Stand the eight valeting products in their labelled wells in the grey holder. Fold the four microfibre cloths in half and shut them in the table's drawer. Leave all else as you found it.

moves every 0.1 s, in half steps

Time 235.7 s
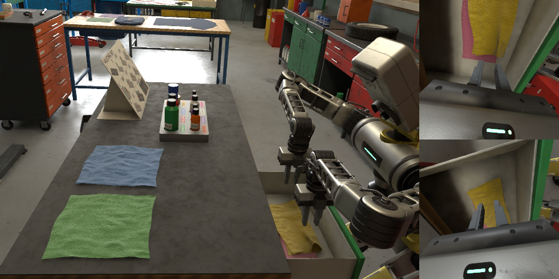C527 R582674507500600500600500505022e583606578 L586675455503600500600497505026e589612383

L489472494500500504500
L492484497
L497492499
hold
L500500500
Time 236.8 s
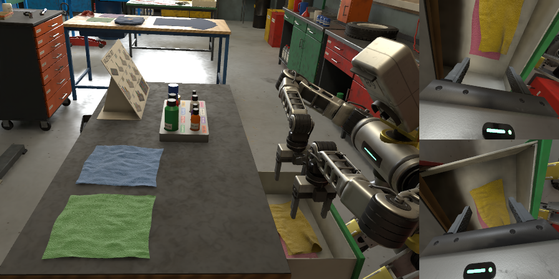C527 R580670508499600503600500510097e584604577 L582666453500600503599500511097e593609380

R470438511510480502513 L470444478512478503513
R469434514512478501500 L466442478512474503500
R464440512512476503500e506470489 L458450479513474505500
R454450510511476506500e502474486 L449462484512474508500
R442468508513476509500e497484484 L440480488511474510500
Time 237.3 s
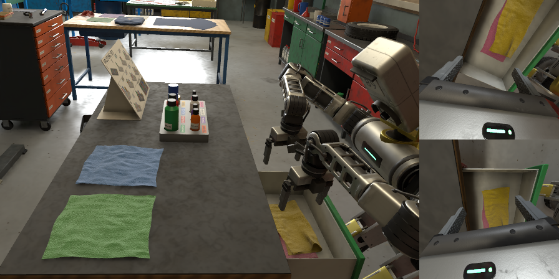C527 R570654511495599513595501531110e585597575 L572653448493599514594502533110e600607373

R433486506512474512500 L431492492510472513500
R427496504512472512500 L427498493510472513500e501502497
R425500503510472513500 L427500493510474513500e498502501
R424500501511472515500 L427500493511474515500e496506502
R424500501511472515500 L426500492511472515500e495508502
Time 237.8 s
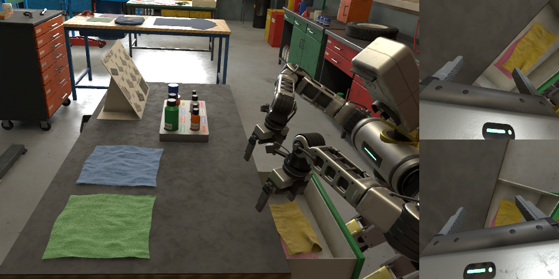C527 R550652512480596520584507554110e582597570 L552651446477595520582508556110e600608372

R424500501511472515500 L426498492511472515500e492506506
R422500502511472515500 L426500492510474513500e490508507
R424500501511472515500 L426500492510474513500e489506509
R424500501510474513500 L426498492511472515500e489504509
R424498501510472513500 L426496492511472515500
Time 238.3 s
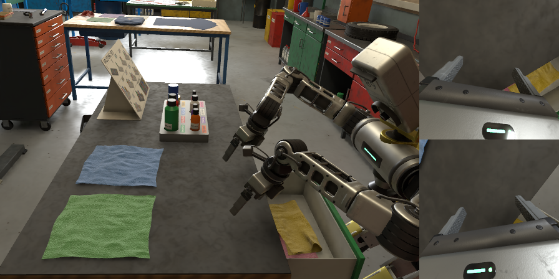C527 R532652513464591522568509573110e580599566 L534651444462590521566510575110e597610375

R423498500511472515500 L426498492511474515500
R423500500509472516500 L426500492511474515500
R425498499509472516500 L425498490510472513500
R425498499510472513500 L425496490510472513500
R425498499510472513500 L428498491511472515500e480500524
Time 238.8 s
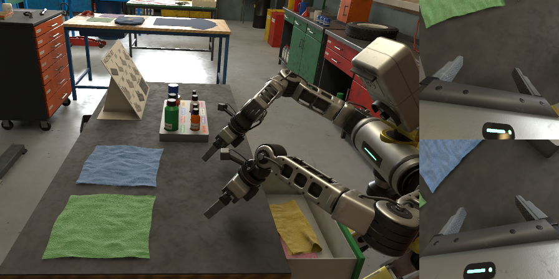C527 R509651513446582518543508590110e577602563 L511651441444581517541508591110e592612380

R426498501511472515500 L428498491511474515500
R425498499511472515500 L427496489511474515500
R425500499510474513500 L427498489510474513500
R427500498508474514500 L430500490510474513500
R433502497508476512500 L437504491508478512500
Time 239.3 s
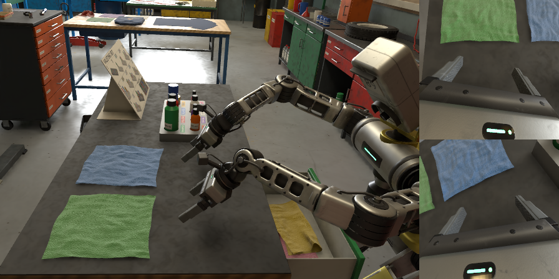C527 R488651513432573510518502598110e574606560 L491650438431572510516502599110e586614388

R439506497505480511500 L441510491505482511500
R446514496504486509500 L447514493503486507500
R450520496501490506500 L452518495501490506500
R454520496500492504500 L456520496500492504500
R456520496500492504500 L456522496500492504500e483510540
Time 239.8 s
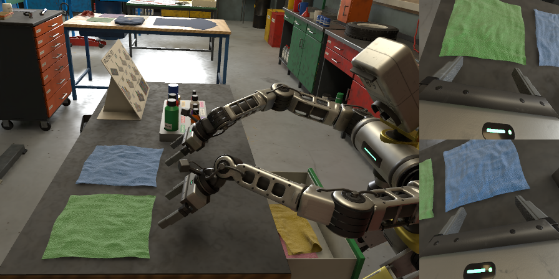C527 R473655512427568503504500600110e571613554 L477654436426567502503500600110e580619398

R456520496500492504500 L457520497500492504500
R454522496500492504500 L457518497500492504500
R457520497500492504500 L457520497500492504500
R463518497500494504500 L462518498500494504500
R472514497499496503500 L475512498499496503500
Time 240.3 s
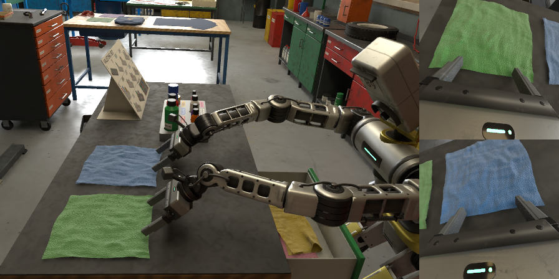C527 R463660511424565498498500600110e568620544 L467659436424565497497500600110e575623412

R484508498501496502500 L485506496501496502500
R493502499 L493504499
R498500501 L498502501
hold
hold
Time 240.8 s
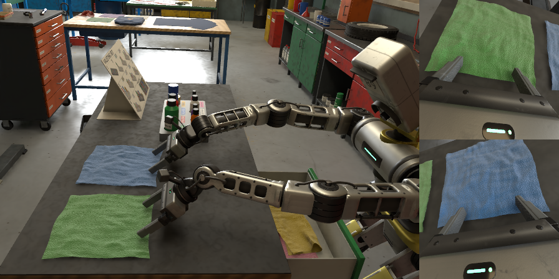C527 R460662511424565497495500600110e568622541 L464661435423564496495500600110e575625416

R500500500 L500500500
R499502498 L498502501
R499504498 L498504501
R499506498 L500508500
R498506501 L500508500
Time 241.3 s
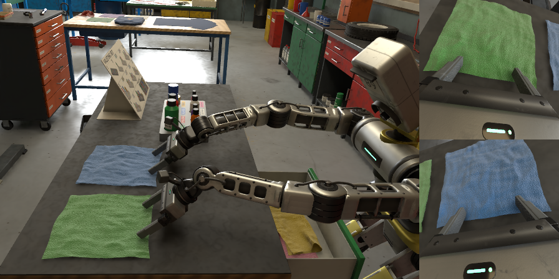C527 R459662510424565497496500600110e568623540 L464662435423564496495500600110e575625416

R500506500 L500508500
R500506500 L498508501
R500506500 L499506498
L500506500
R498506501
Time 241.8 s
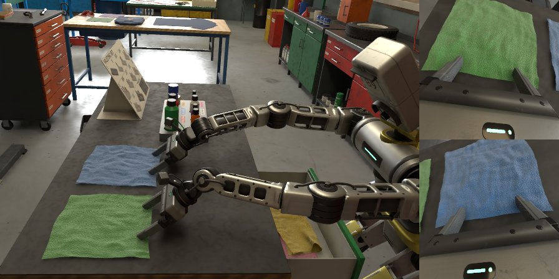C527 R459663510424564497496500600110e568623540 L463663435423564496495500600110e575626416

hold
hold
R504506500 L504506500499500498500
R509506500499500498500 L509506500
R520506500500500496500 L521506502500500496500
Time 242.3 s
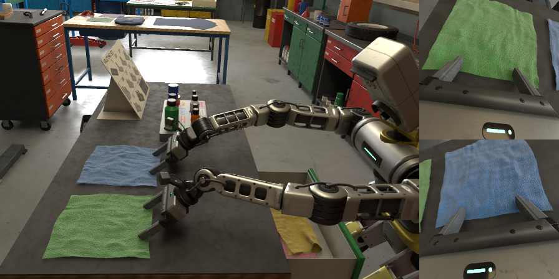C527 R460663510424564496495500600110e568623542 L464663435423564496495500600110e575626415

R530506499 L529506502
R538506501499500494500 L537506503499500494500
R539506500499500494500 L538506502501500493500
R539506500501500493500 L539506504501500493500e510484465
R539506500501502493500e508480527 L539506504499500494500
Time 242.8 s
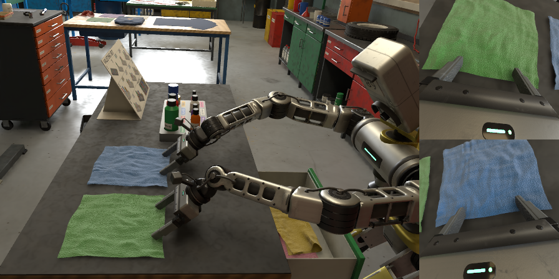C527 R469663510425567497495500600110e570619552 L473663436425566496495500600110e577623404

R539506500499500494500e508478527 L539506504499500494500
R539506500499500494500e510480528 L540506502501500493500
R540506502501500493500e510486526 L540506502501500493500
R541506499501500493500e509490525 L539506504500500491500
R539506500499500492500 L539506504
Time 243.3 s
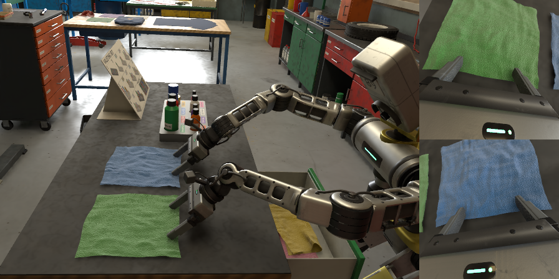C527 R479663510428569497496500600110e572614559 L483663437428569496495500600110e580619397

R539506500500500491500 L539506504499500494500
R540506502 L541506503499500494500
R540506502499500494500 L539506504501500493500
R540506502499500494500 L538506502501500493500
R541506499501500493500 L539506504499500494500
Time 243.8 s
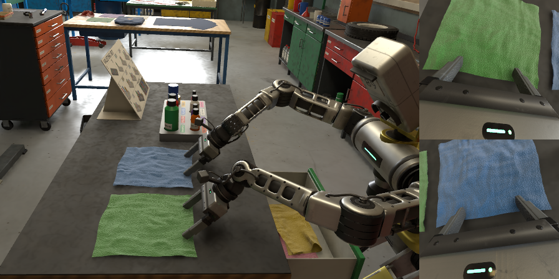C527 R490663511431573497495500600110e575612565 L493663438431572496495500600110e583618391

R541506499501500493500 L541506503499500494500
R539506500501502493500 L541506503500500491500
R540504502501500493500 L541506503
R540504502501500493500 L539504504501500493500
R540506502499500494500 L539504504501502493500
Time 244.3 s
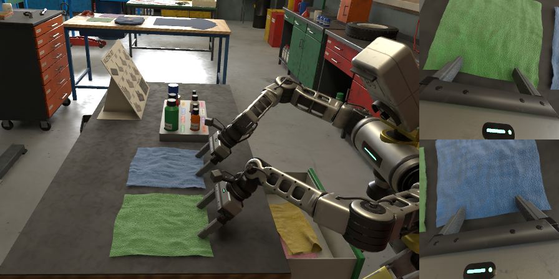C527 R499664511434575497496500600110e577610569 L502663439434575497495500600110e586617386

R539506500499500494500 L541504503499500494500e511488486
R541504499501500493500 L541504503499500494500
R541504499501500493500 L539504504501500493500
R539504500501500493500 L538504502501500493500
R540504502501500493500 L538504502499500494500
